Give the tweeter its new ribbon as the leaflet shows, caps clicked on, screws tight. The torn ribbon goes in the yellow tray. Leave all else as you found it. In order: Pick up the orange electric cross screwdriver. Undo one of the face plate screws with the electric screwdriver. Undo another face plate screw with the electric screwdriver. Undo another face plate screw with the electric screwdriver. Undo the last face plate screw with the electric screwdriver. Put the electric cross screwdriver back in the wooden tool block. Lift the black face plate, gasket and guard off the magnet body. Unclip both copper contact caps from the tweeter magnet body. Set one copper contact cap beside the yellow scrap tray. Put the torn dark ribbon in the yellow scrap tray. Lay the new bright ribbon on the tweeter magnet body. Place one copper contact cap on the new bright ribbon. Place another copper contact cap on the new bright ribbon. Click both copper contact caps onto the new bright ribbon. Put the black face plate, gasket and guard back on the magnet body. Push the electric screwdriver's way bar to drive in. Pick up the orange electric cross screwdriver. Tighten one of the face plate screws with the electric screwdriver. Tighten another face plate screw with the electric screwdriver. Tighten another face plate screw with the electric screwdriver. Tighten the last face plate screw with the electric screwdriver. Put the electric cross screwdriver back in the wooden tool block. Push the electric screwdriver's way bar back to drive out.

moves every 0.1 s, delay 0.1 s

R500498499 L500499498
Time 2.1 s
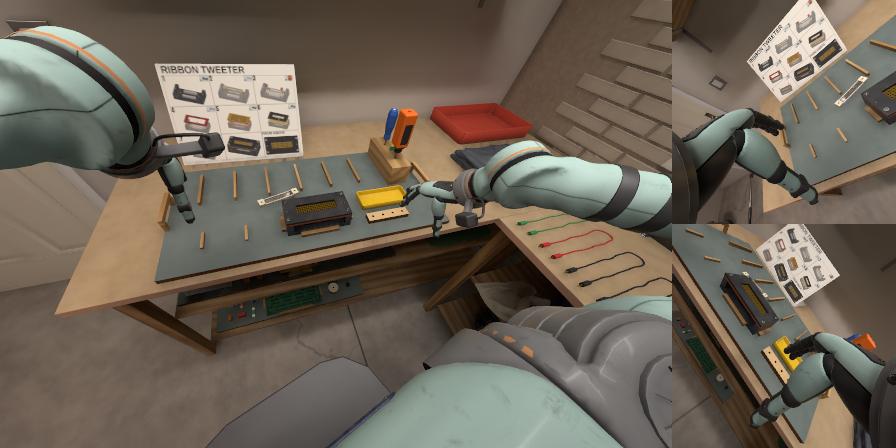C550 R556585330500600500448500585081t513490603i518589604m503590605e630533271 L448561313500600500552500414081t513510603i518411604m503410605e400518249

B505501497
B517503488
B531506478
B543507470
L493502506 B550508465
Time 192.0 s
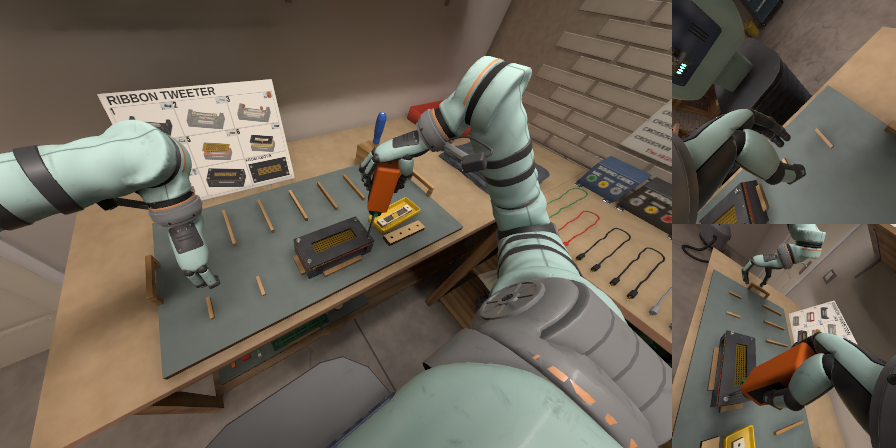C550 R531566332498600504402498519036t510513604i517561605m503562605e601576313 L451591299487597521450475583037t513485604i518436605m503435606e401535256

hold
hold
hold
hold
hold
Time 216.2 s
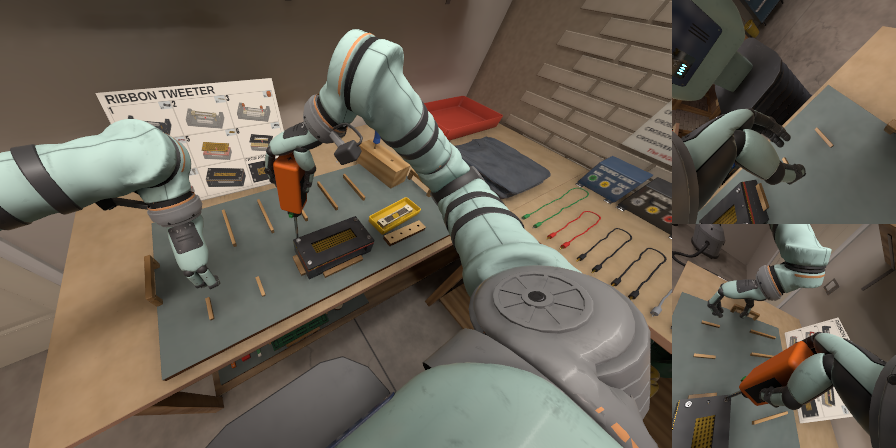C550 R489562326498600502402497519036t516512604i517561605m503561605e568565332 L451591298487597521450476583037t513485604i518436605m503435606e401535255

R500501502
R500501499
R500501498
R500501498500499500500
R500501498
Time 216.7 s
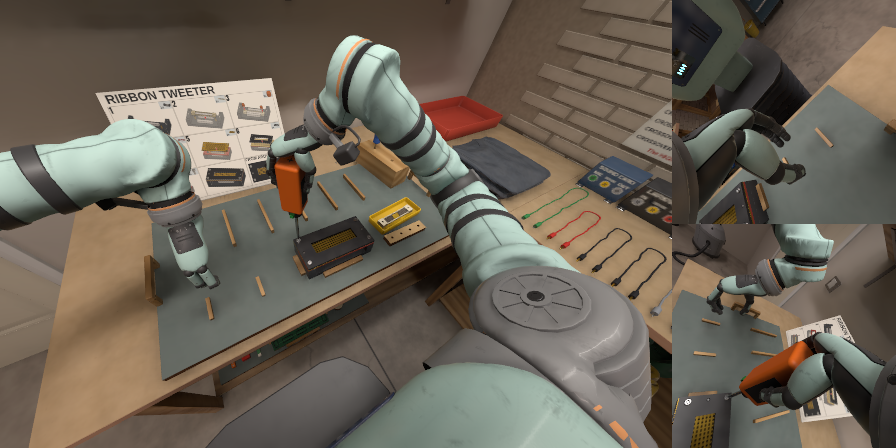C550 R489564327498600501402498519036t516512604i517561605m503561605e568566331 L451591298487597521450476583037t513485604i518436605m503435606e401535255

R500501498
hold
hold
Rt499529492m501491497
hold
R500500499
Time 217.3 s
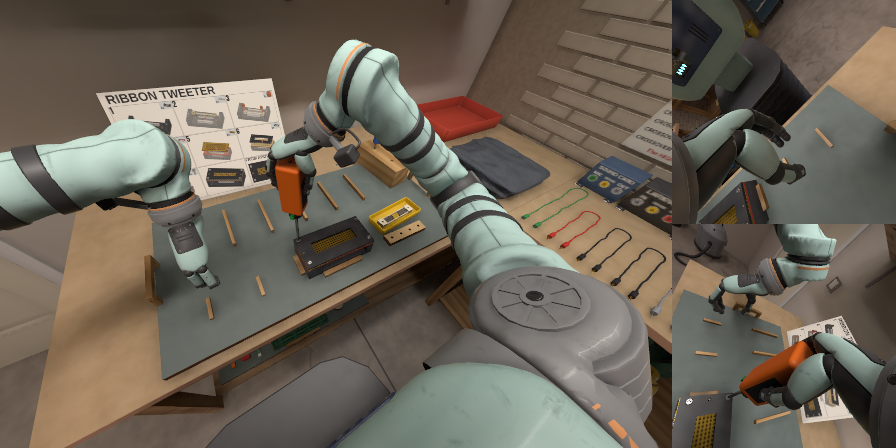C550 R489565327498600501402498518036t515513604i517561605m503561605e568567331 L451591298487597521450475583037t513485604i518436605m503435606e401535255

R500502499
R500504498
R500505499
hold
hold
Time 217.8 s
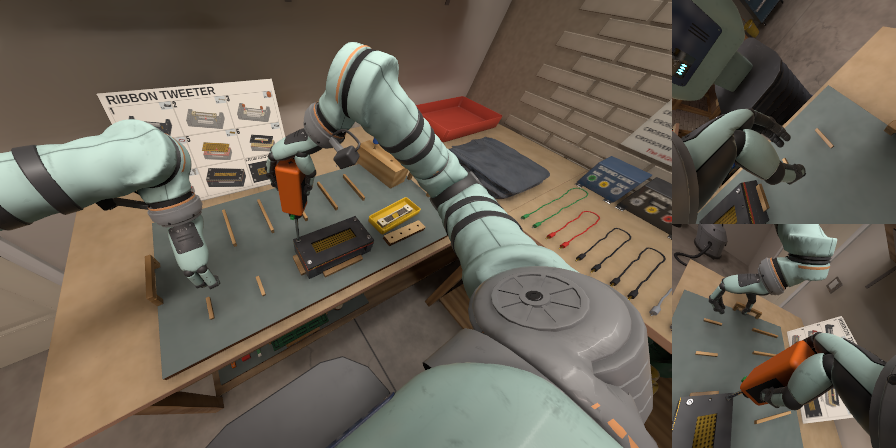C550 R488565328498600501402498518036t515513604i517561605m503561605e568568332 L451591298487597521450475583037t513485604i518436605m503435606e401535256

hold
hold
R500505499
hold
hold
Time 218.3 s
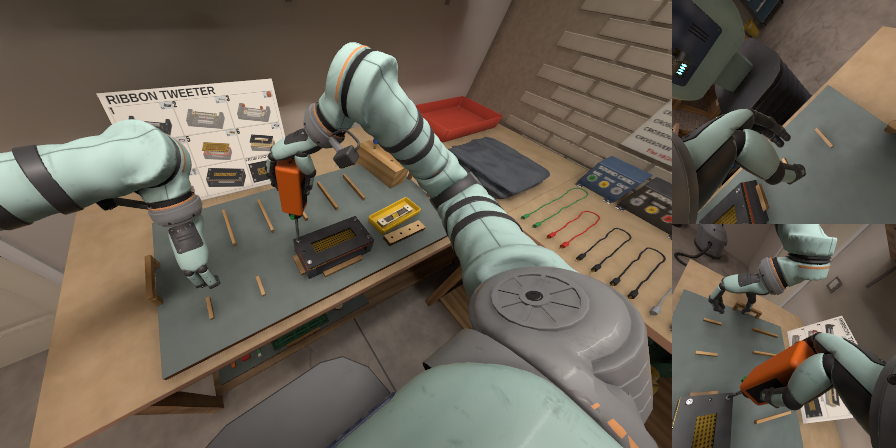C550 R488565327498600501402498518036t514513604i517561605m503561605e568568332 L451591298487597521450475583037t513485604i518436605m503435606e401535255

hold
hold
hold
R500504499t502529492
R500504499
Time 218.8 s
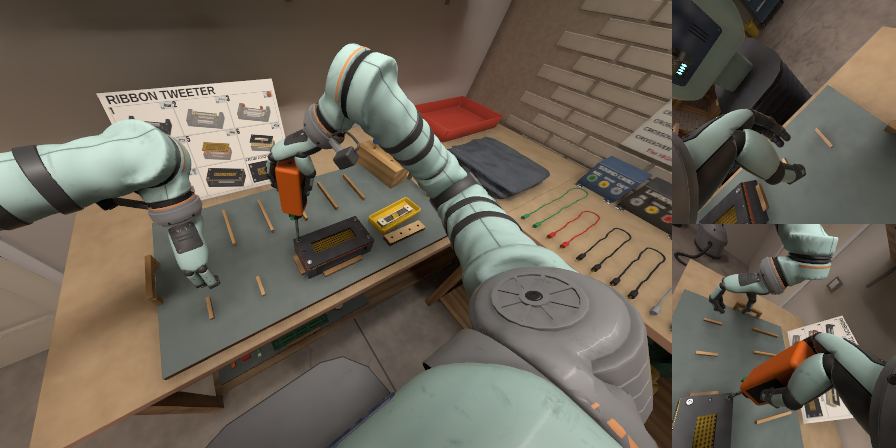C550 R488566327498600501402498518036t514513604i517561605m503561605e568568331 L451591298487597521450475583037t513485604i518436605m503435606e401535255

hold
hold
R500504500
hold
R500504499
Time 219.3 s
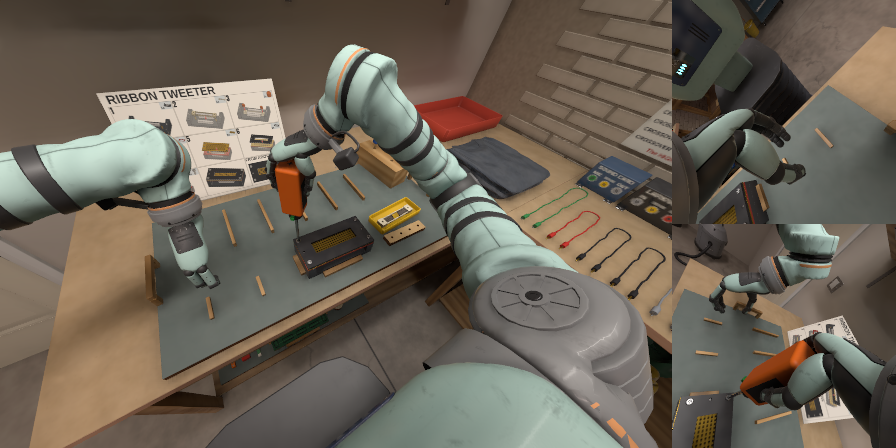C550 R488566328498600501402498518036t515513604i517561605m503561605e568568331 L451591298487597521450475583037t513485604i518436605m503435606e401535255

hold
R500504499
hold
hold
R500504499
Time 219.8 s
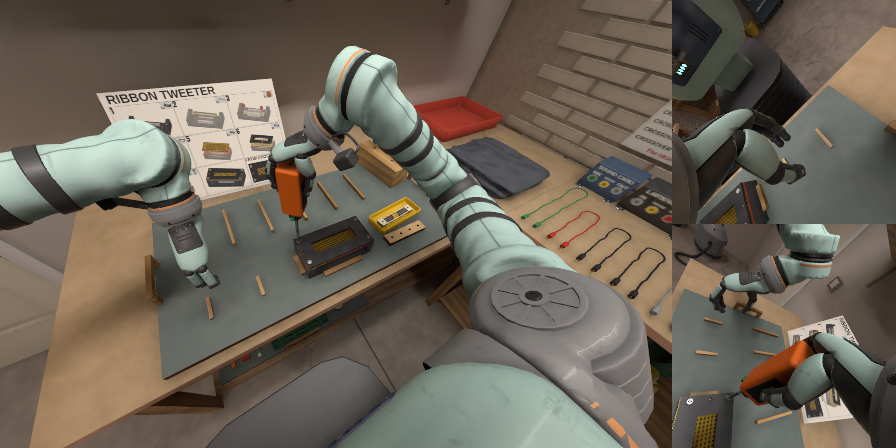C550 R488566327498600501402498518036t515513604i517561605m503561605e568568331 L451591298487597521450475583037t513485604i518436605m503435606e401535255

hold
hold
hold
Rt503529492
R500503500
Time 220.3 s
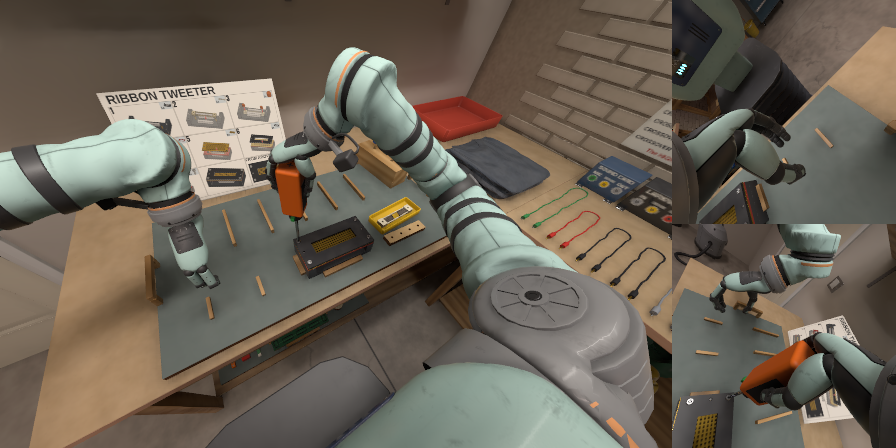C550 R488567327498600501402498518036t514513604i518561605m503562605e569569331 L451591298487597521450475583037t513485604i518436605m503435606e401535255

R500504500
R500504499500501500500
hold
Rt509529492i499482495m499488497
hold
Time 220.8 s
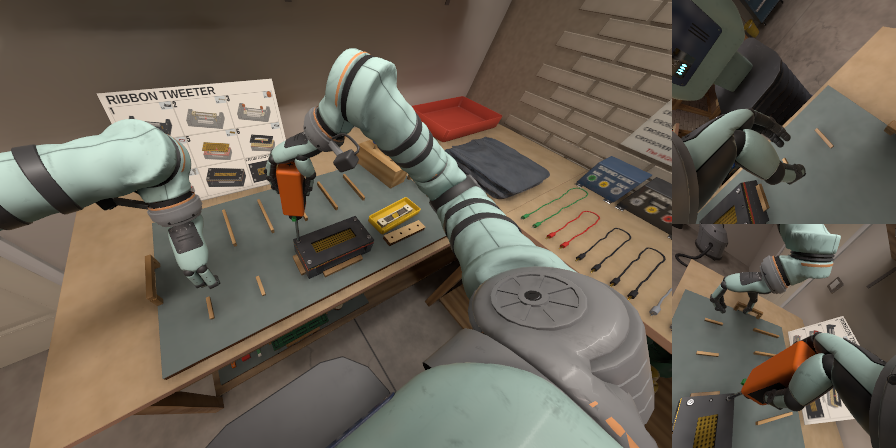C550 R488567327498600501402498517036t509514604i519561605m504564606e568569331 L451591298487597521450475583037t513485604i518436605m503435606e401535255

Rt513528492m499486496
hold
R500503501501501499500t515528492m499485496
R501501500501495499500e496507499
R501498500501489499500t516529492
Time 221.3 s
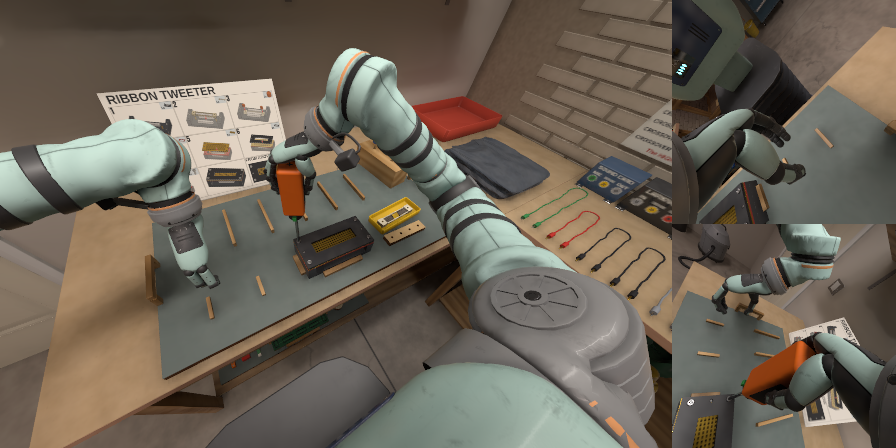C550 R488567327498600500401497514036t509514604i519561605m504564606e568570331 L451591298487597521450475583037t513485604i518436605m503435606e401535256

R501497500501486499500
R501496499500486500500m499487496
R501495497500490500500
R501494497i499481494m500490497
R500492497500499500500
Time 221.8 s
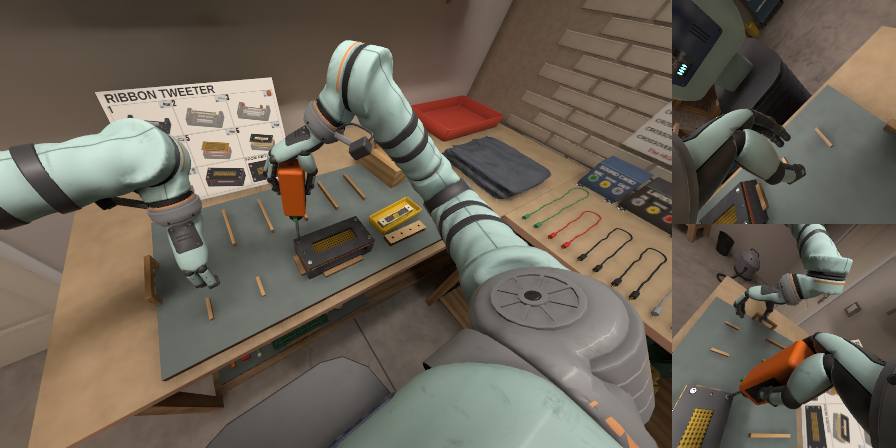C550 R489566327498600500401498490036t518513604i518561605m502561606e566571330 L451591298487597521450476583037t513485604i518436605m503435606e402535254

R500489497
R499482495t505529491
R500476496501502500500t497529492m501490496
R509479506501506500500e506487502
R521490519500510500500e518497497
